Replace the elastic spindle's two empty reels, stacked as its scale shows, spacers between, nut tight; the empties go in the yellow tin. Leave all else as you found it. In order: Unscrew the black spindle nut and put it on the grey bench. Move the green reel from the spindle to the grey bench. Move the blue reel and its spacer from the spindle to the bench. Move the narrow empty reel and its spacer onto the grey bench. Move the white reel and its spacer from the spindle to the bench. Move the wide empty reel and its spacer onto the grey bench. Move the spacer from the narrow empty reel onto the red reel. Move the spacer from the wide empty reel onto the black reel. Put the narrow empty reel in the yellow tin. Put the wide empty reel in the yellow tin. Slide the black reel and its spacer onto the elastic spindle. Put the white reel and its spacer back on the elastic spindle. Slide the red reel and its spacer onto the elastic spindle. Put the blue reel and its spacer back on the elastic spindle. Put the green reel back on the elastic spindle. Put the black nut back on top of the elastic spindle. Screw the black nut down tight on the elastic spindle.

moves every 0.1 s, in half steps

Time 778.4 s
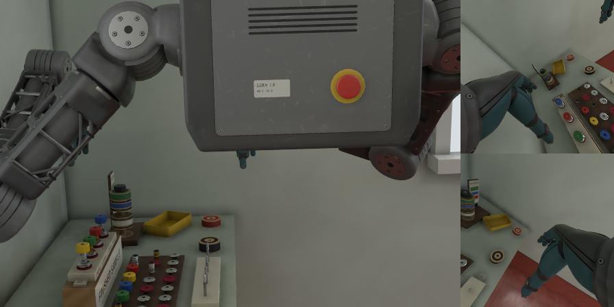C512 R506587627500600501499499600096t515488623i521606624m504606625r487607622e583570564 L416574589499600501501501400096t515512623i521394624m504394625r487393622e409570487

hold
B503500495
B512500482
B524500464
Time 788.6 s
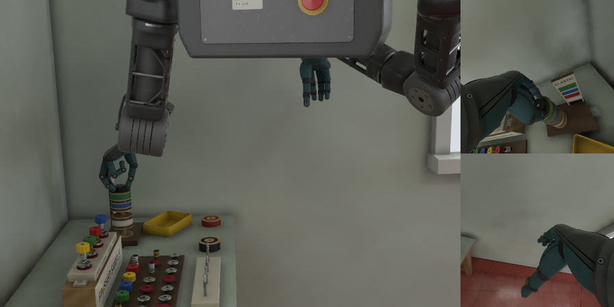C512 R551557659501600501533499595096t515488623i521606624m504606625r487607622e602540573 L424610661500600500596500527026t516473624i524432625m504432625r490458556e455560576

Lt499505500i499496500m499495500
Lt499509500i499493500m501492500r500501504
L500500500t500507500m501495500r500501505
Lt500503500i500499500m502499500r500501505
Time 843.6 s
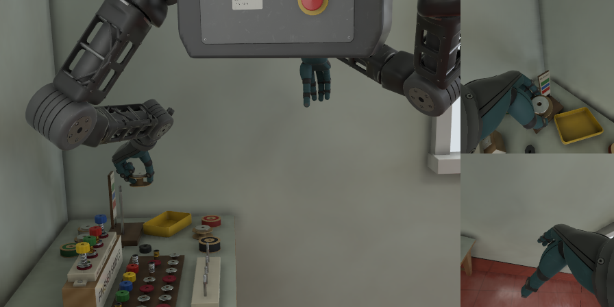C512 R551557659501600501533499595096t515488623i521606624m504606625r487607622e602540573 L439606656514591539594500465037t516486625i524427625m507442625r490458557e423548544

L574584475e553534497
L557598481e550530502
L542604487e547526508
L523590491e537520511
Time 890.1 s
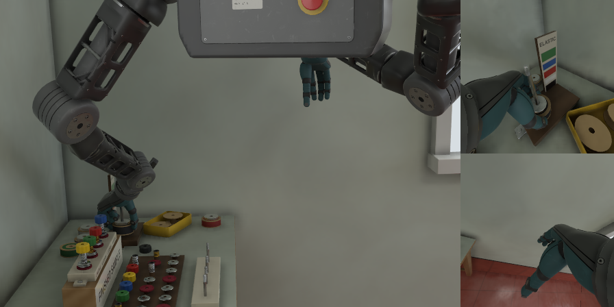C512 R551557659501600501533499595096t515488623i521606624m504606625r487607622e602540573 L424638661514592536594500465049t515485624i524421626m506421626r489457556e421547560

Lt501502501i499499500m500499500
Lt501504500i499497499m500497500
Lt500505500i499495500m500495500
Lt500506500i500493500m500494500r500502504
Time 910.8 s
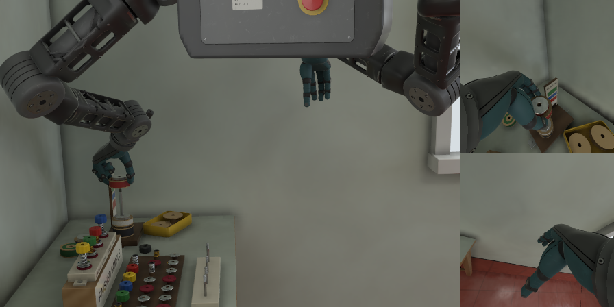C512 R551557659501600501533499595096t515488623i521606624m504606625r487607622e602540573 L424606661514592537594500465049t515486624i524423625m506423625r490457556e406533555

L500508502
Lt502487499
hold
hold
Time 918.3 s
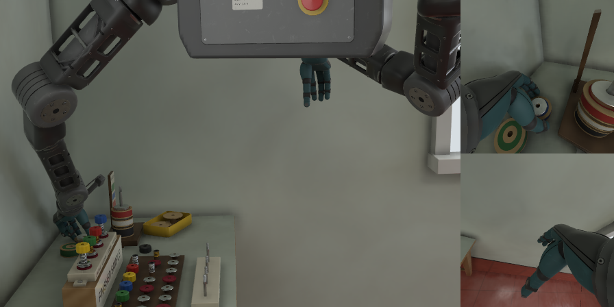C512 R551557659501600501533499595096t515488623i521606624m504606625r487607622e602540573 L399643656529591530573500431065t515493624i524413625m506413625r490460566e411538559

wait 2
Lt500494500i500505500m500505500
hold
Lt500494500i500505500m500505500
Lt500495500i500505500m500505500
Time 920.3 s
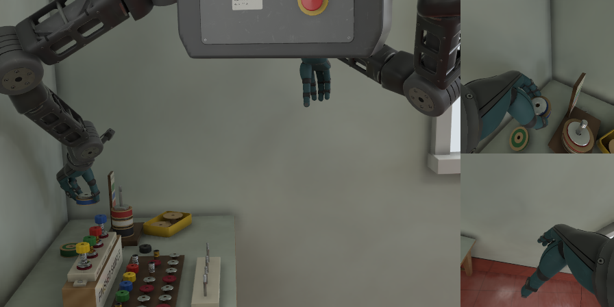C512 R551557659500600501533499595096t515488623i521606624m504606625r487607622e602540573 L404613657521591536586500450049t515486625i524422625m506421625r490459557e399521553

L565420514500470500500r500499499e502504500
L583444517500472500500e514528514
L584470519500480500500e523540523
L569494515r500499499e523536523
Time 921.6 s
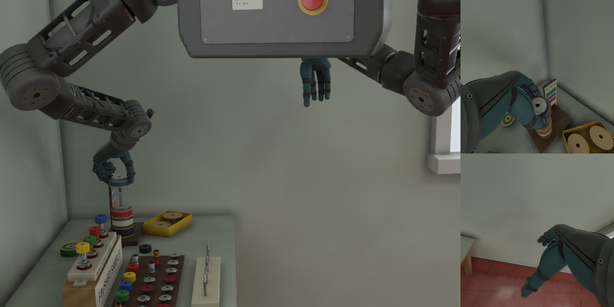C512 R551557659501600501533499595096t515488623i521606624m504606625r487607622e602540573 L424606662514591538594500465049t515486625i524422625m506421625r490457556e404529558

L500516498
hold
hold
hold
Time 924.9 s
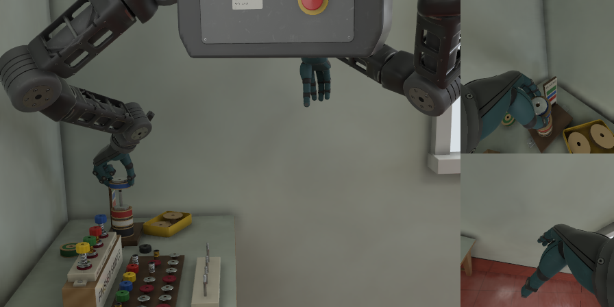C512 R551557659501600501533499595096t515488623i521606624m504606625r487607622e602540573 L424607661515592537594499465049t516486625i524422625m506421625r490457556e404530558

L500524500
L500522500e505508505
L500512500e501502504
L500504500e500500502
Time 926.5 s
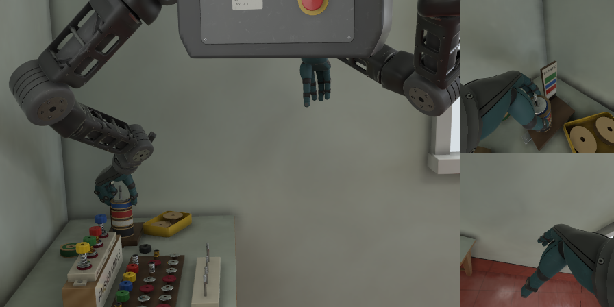C512 R551557659501600501533499595096t515488623i521606624m504606625r487607622e602540573 L424620661514592537594499465058t515490625i524418626m506416626r490457556e410537558

Lt500504500i500495500m500496500r500503506
Lr500503507
Lr500501506
hold
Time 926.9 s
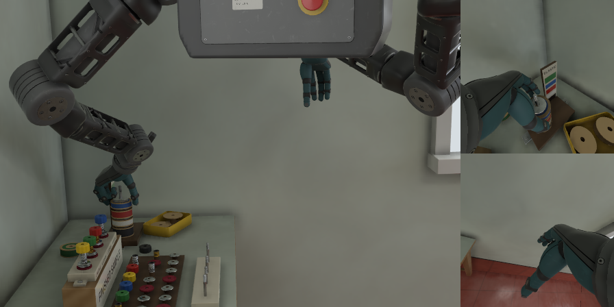C512 R551557659501600501533499595096t515488623i521606624m504606625r487607622e602540573 L424620661514592537594499465064t515493625i524414626m506413626r490460564e410537558

Lr500500502
Lr500500501
hold
L498496500t500501500i500499500m500499500
L498476500e486482502
L494456497
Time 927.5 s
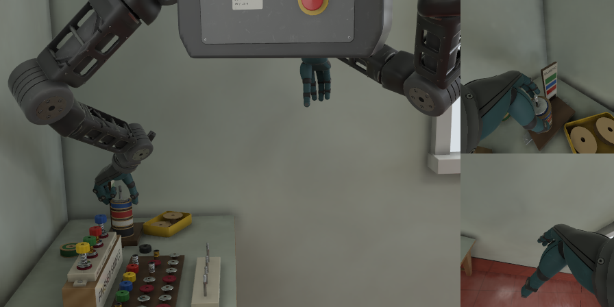C512 R551557659501600501533499595096t515488623i521606624m504606625r487607622e602540573 L424618661514592537594499465066t515493625i524413626m506413626r490460566e408536558

L470464480500504500500
L443494458500506500500
L428524446502510500500e471458460
L428544448502514500500
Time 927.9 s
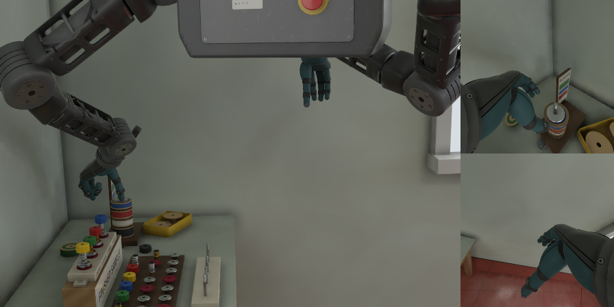C512 R551557659500600501533499595096t515488623i521606624m504606625r487607622e602540573 L415616654516591537592500461066t515494625i524413626m506413626r490460566e402527552

L432556449502518500500
L434560449502518498500
L438564450500516498500
L441562456500512500500
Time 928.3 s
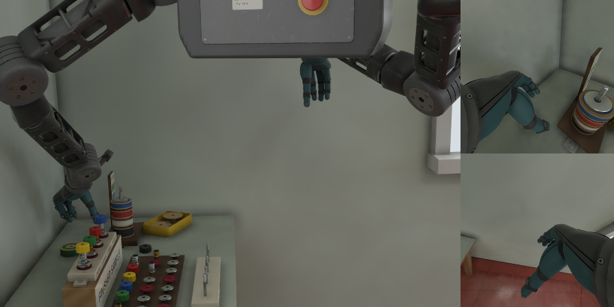C512 R551557659500600501533499595096t515488623i521606624m504606625r487607622e602540573 L401628644521591536587499450066t515494625i524413626m506413626r490460566e402526546

L456550466e516520486
L471538474500502500500e515518492
L483520488e509512495
Le504506499
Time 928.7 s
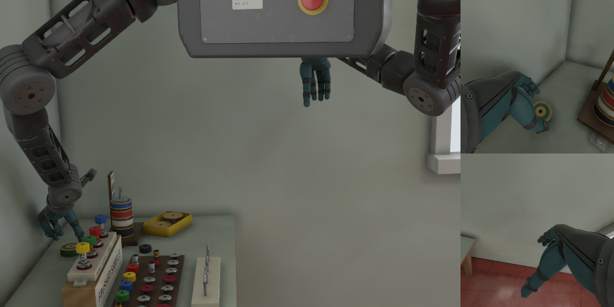C512 R551557659501600501533499595096t515488623i521606624m504606625r487607622e602540573 L394636638522591535585499447066t515494625i524413626m506413626r490460566e405529544

hold
hold
hold
hold
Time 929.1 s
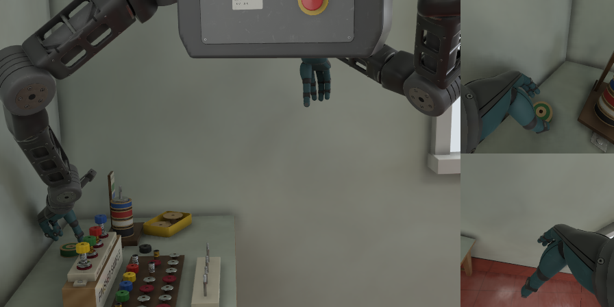C512 R551557659501600501533499595096t515488623i521606624m504606625r487607622e602540573 L394636638522591535585500447066t515494625i524413626m506413626r490460566e405530544

Le507508493
Le519520480
Le530530472
Le536532472
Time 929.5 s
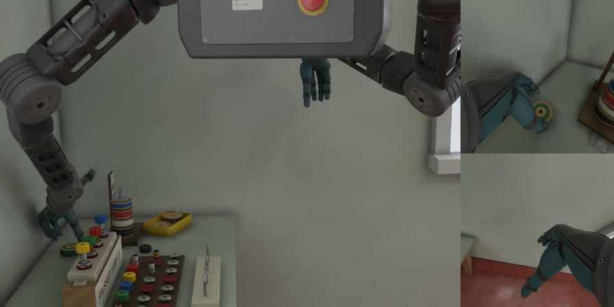C512 R551557659501600501533499595096t515488623i521606624m504606625r487607622e602540573 L394636638522591535585499447066t515494625i524413626m506413626r490460566e408533540

L500500500e538532475
Le537532477
L502502500e537532481
Le539530483
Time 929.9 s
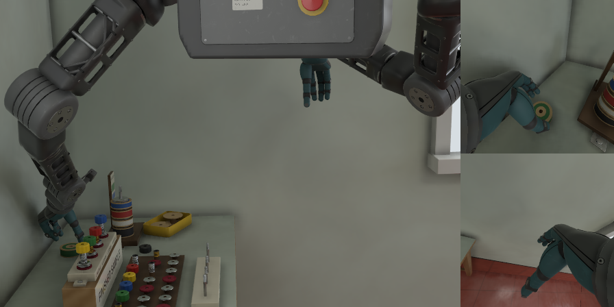C512 R551557659501600501533499595096t515488623i521606624m504606625r487607622e602540573 L394636638522591535585500447066t515494625i524413626m506413626r490460566e416539536

L502500500e540530485
Le538526489
hold
hold
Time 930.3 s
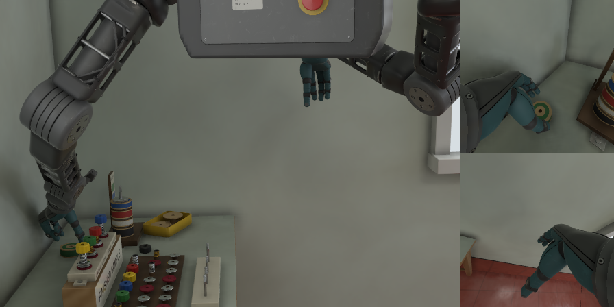C512 R551557659501600501533499595096t515488623i521606624m504606625r487607622e602540573 L394636638522591535585500447066t515494625i524413626m506413626r490460566e423544534

hold
hold
hold
L500518500
L500534502500502500500
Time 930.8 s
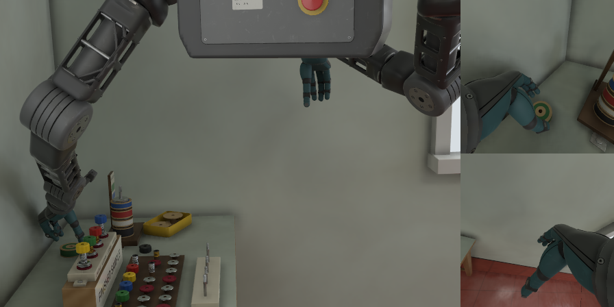C512 R551557659501600501533499595096t515488623i521606624m504606625r487607622e602540573 L394636638522591535585500447066t515494625i524413626m506413626r490460566e423545534

L502536502
L500526502
L500516500
hold
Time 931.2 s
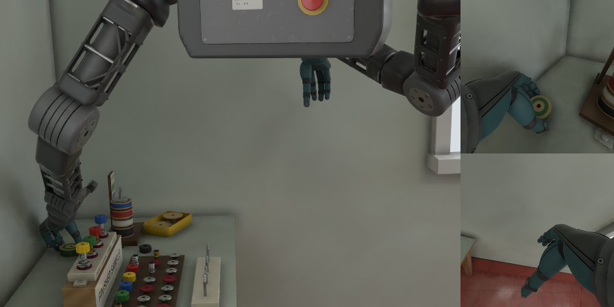C512 R551557659501600501533499595096t515488623i521606624m504606625r487607622e602540573 L394643639522591535585500447066t515494625i524413626m506413625r490460566e425547538

hold
Lt500496500i500504500m500505500
hold
Lt500496500i500504500m500505500
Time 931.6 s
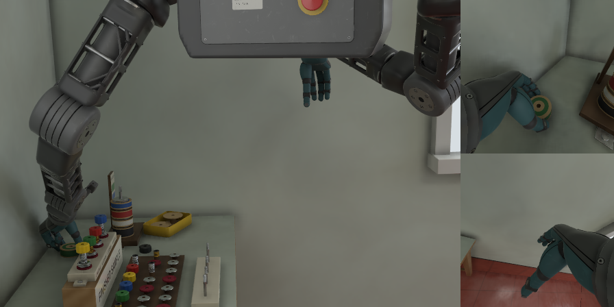C512 R551557659501600501533499595096t515488623i521606624m504606625r487607622e602540573 L394643639522591535585500447060t515491625i524416626m507416625r490460566e425547538

Lt500496500i500504500m500505500
Lt500496500i500505500m500505500
Lt500496500i500505500m500505500
Lt500496500i500505500m500505500
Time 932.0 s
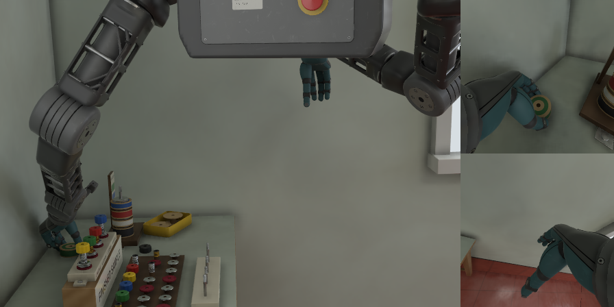C512 R551557659501600501533499595096t515488623i521606624m504606625r487607622e602540573 L394643639522591535585500447052t515488625i524422626m507420625r490460566e425547538

Lt500501500i500506500m499500500
Lt500497500i499502500m499501500
Lt500491499i499502499m499503499r500500498
Lt501486499i499504499m500505499r500500497
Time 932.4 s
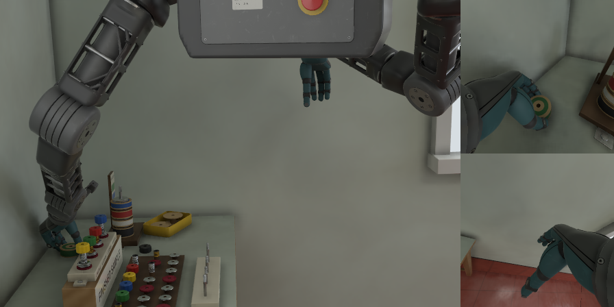C512 R551557659501600501533499595096t515488623i521606624m504606625r487607622e602540573 L394643639522591535585500447051t515488625i524423626m506421625r490460565e425547538

hold
L502498500i499507499m500507499r500500497
L506480503r500500497
L511458509t500488498
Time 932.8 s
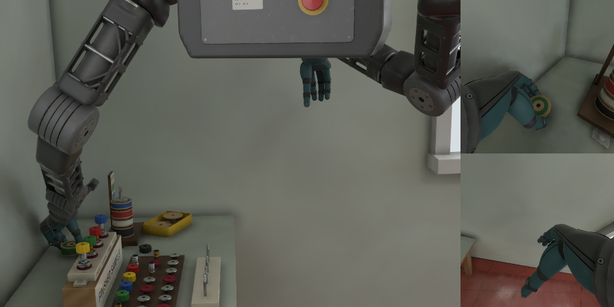C512 R551557659501600501533499595096t515488623i521606624m504606625r487607622e602540573 L395641639522591535585500447049t516486625i523423625m506422625r490460561e425547537

L523436521502496500500m500506499r500500497
L537424529502494500500
L546418534500492500500r500499497
L546416536500488500500
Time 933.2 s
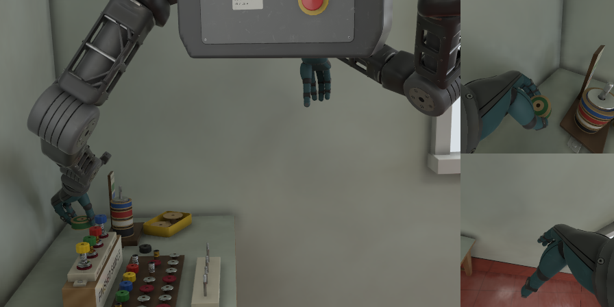C512 R551557659501600501533499595096t515488623i521606624m504606625r487607622e602540573 L402625645520591536587500451049t515486624i523423625m506422625r490459558e426546532

L547414538500486500500e518512498
L552418537500486500500t500488499r500499499
L551420539500488500500
L555424541500488500500
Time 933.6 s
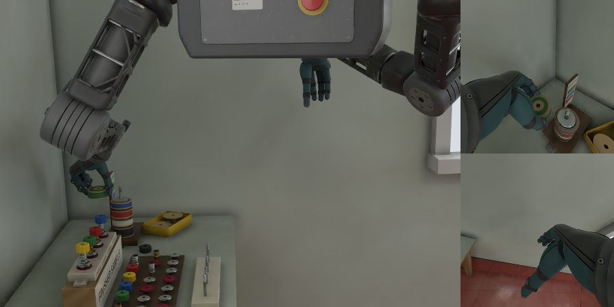C512 R551557659501600501533499595096t515488623i521606624m504606625r487607622e602540573 L411610652517591538591500459049t515487624i523423625m506422625r490458556e431549533

L561432546500490500500r500499499e521524537
L563450546500492500500e521524543
L546486534500496500500e518518535
L526520517
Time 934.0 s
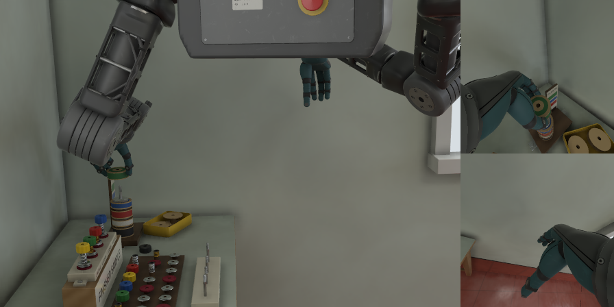C512 R551557659501600501533499595096t515488623i521606624m504606625r487607622e602540573 L423600661514591539594500465049t515487624i523423625m506422625r490457555e436554540

L507526505
hold
hold
hold
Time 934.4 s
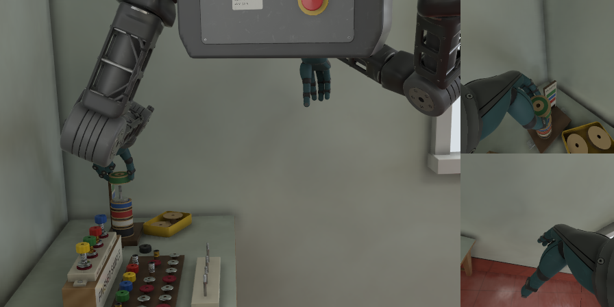C512 R551557659501600501533499595096t515488623i521606624m504606625r487607622e602540573 L424603661515591539593500465049t515487624i523423625m506422625r490457555e437555541

L500508500496500499500
L498514502492500501500
L498516502
L500514500
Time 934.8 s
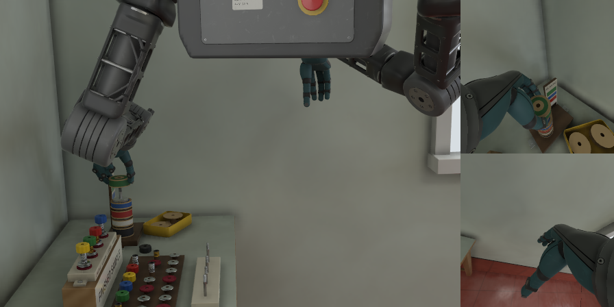C512 R551557659501600501533499595096t515488623i521606624m504606625r487607622e602540573 L423606661514592536593499465049t515487624i523423625m506422625r490457555e437555543

L500510500
L500504500
hold
hold
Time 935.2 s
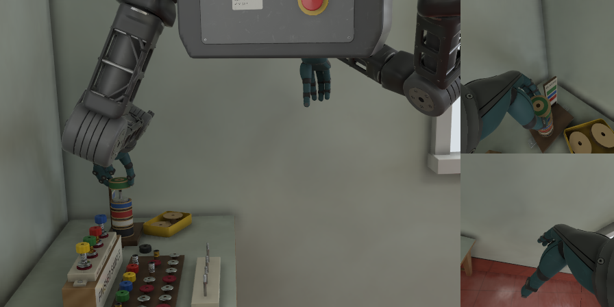C512 R551557659501600501533499595096t515488623i521606624m504606625r487607622e602540573 L423607661514592536593499465049t515487624i523423625m506422625r490457555e437555543

L502514500
L502524500
L502522500
L500512500
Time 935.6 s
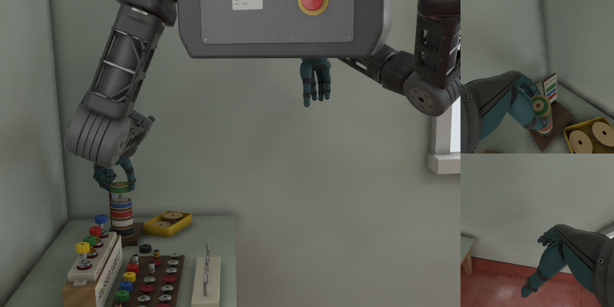C512 R551557659501600501533499595096t515488623i521606624m504606625r487607622e602540573 L424610661514592536593500465049t515487624i523423625m506422625r490457555e438556543

hold
hold
hold
L500514500
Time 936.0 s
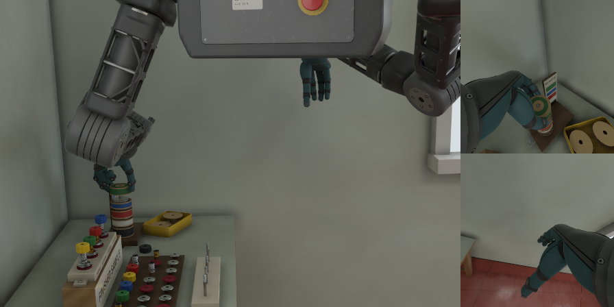C512 R551557659501600501533499595096t515488623i521606624m504606625r487607622e602540573 L424611661514592536594499465049t515487624i523423625m506422625r490457555e438556544

L500526500t501491499i500505500m500505499
L500522498t500497500i500502500m500502500e499500504
Lt500501500i500499500m500499500
L500500500t500503500i500497500m500497500
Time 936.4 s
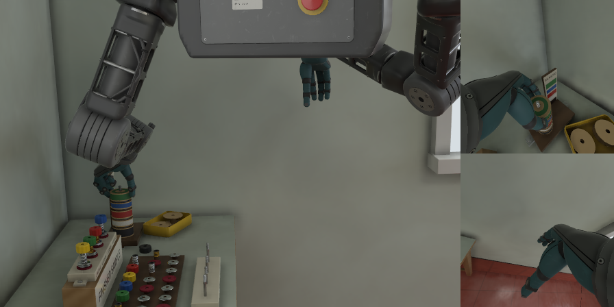C512 R551557659501600501533499595096t515488623i521606624m504606625r487607622e602540573 L423614661514592536594499465052t515488624i524422625m506421625r490457555e438556544

Lt500505500i500495500m500495500
Lt500506500i500492500m500493500r500502505
Lt500503500i500494500m500495500r500501505
Lr500501505
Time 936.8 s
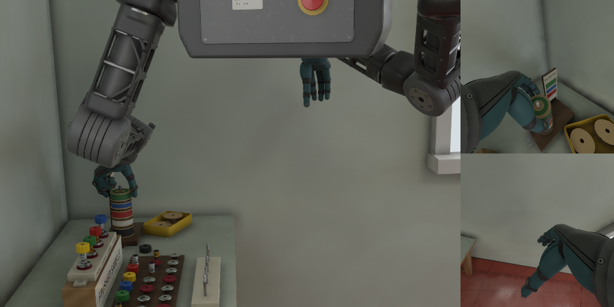C512 R551557659501600501533499595096t515488623i521606624m504606625r487607622e602540573 L424614661514592536594499465064t515493624i524414625m506414625r490458560e438556544

Lr500501506
hold
Lr500501504
hold
hold
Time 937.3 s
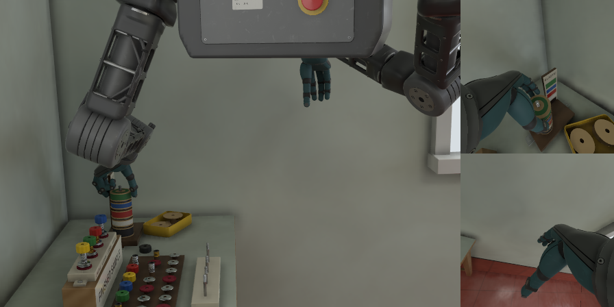C512 R551557659501600501533499595096t515488623i521606624m504606625r487607622e602540573 L424614661514592536594499465064t515493624i524414625m506414625r490460566e438556544

L500470498t500489500i500510500m500510500
L507442491498498502500t501495500i500502500m500502500
L524446471488488502500t500497500i500503500m500504500
L545470451477478503500t500497500i500505500m500505500e529512496
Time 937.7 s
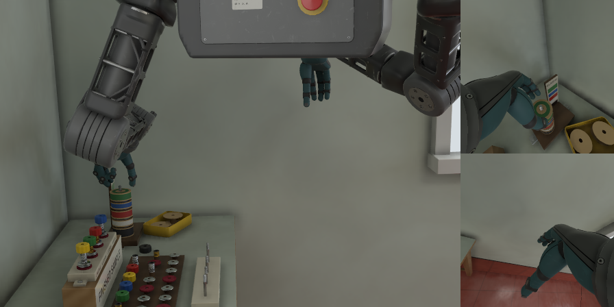C512 R551557659500600501533499595096t515488623i521606624m504606625r487607622e602540573 L425606658512594533595499468054t515487624i524418626m506418626r490460566e439556542

L553496446473472505500i500505500m500505500e537516507
L547512452471472506500t500496500i500504500m500504500e525512521
L542526457471472506500i500502500e514510532
L540534459471472506500t500494499i500504499m500504499r500500499e522512533
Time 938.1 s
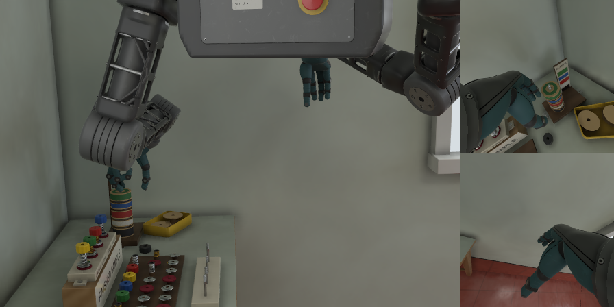C512 R551557659501600501533499595096t515488623i521606624m504606625r487607622e602540573 L434607649505598518599498485045t515484624i524424626m506424626r490460566e444559545

L540554459473474505500t500499500i500502500m500501500r500499500e520512533
L537572460477478503500i500499500e514508530
L521594475486486502500m500498500r500500501e513506524
L509604489m500499500e520506521
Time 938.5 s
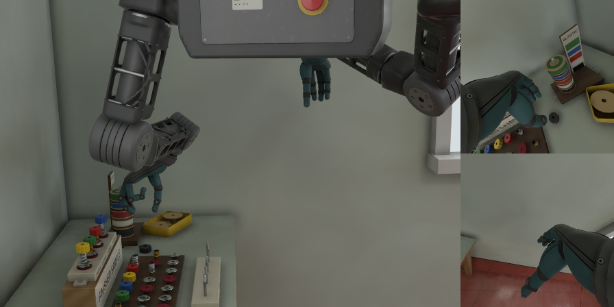C512 R551557659501600501533499595096t515488623i521606624m504606625r487607622e602540573 L441620640500600502600500503042t515482624i524425625m506425625r490459566e448560551

L502594496e518506516
L500568500e512504514
L500536500
L500512500500500500500
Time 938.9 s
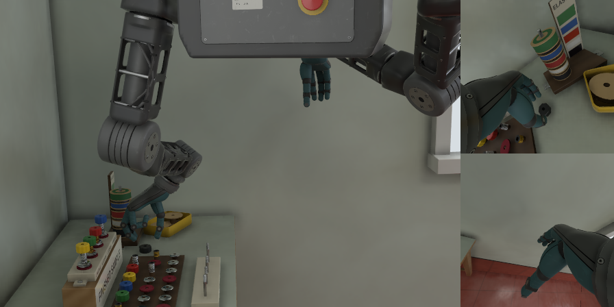C512 R551557659501600501533499595096t515488623i521606624m504606625r487607622e602540573 L442637639500600500600500504043t515482624i524424625m506424625r490460566e451561554

hold
hold
L498516500e491498509
L498532500e490498513
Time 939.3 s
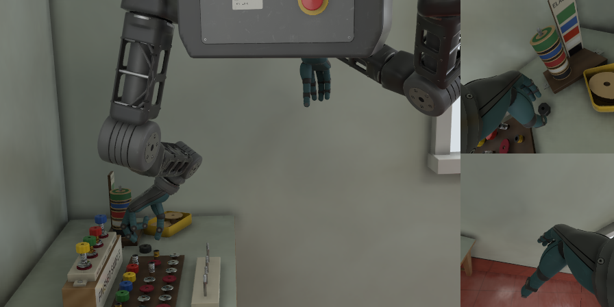C512 R551557659501600501533499595096t515488623i521606624m504606625r487607622e602540573 L442639639500600500600500504043t515482624i524424625m506424625r490460566e450561555

L496534499
L500526500
L502514500
hold
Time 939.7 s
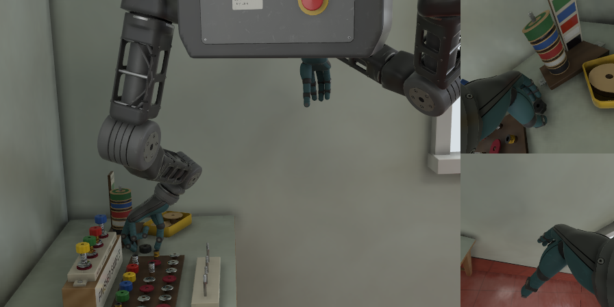C512 R551557659501600501533499595096t515488623i521606624m504606625r487607622e602540573 L441644639500600500600500504043t515482624i524424625m506424625r490460566e451561557

hold
Lt500495500i500505500m500505500
hold
Lt500495500i500505500m500505500
Lt500496500i500505500m500505500
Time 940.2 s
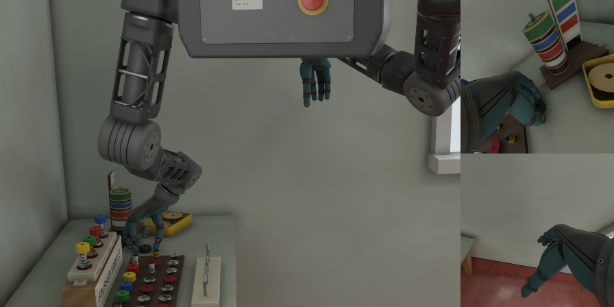C512 R551557659501600501533499595096t515488623i521606624m504606625r487607622e602540573 L441644639500600500600500504035t515478624i524429625m506429625r490460566e451561557

Lt500496500i500505500m500505500
Lt500496500i500505500m500505500
Lt500500499i500505500m500502500
Lt500498500i500501500
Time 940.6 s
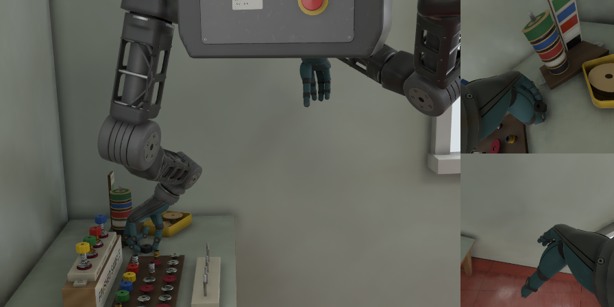C512 R551557659501600501533499595096t515488623i521606624m504606625r487607622e602540573 L441644639500600500600500504027t515475625i524434626m506433626r490460566e451561557

Lt501493499i499502499m500503499r500500499
Lt501488498i499503499m500504498r500500497
L500496500t501487497i499505499m500506498
L498478500r500500497
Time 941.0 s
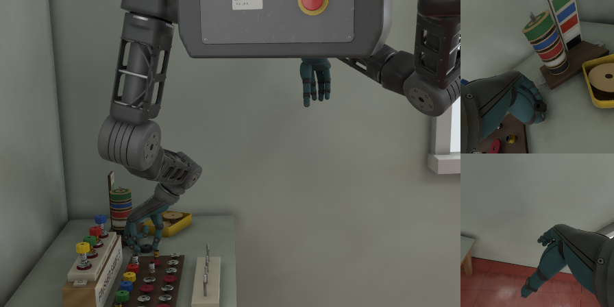C512 R551557659501600501533499595096t515488623i521606624m504606625r487607622e602540573 L441644639500600500600500504026t515474625i524434626m506434625r490460564e451561557

L498454502500498500500t501488497i499507498m500507498r500500497
L493430507500490500500r500500497
L490414513500480500500r500500497
L486412518500470500500
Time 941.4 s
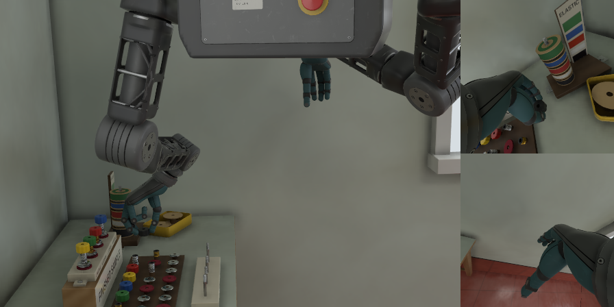C512 R551557659501600501533499595096t515488623i521606624m504606625r487607622e602540573 L440631640500600500599500511025t515474624i524435625m506434625r490460560e450561555

L483418524500466500500m500506498r500499497e508502535
L478428529498464500500e508500547
L474434533498464502500e509500556
L471440539498464502500r500499498e510498562
